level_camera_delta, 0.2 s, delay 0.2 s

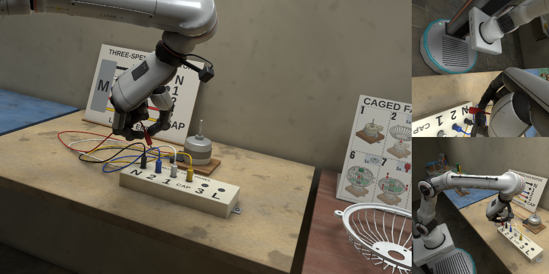R -98 294 806, 14 89 44, -92 28 -27, 0, tips 24 53 154, 26 81 156, 9 64 89, -14 61 80, -31 59 72. Base. Camera 444, 4 33 94, 99 -13 0

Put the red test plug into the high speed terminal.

R565497505526519512500t503518491i503482490m500500500r500500500l501499500
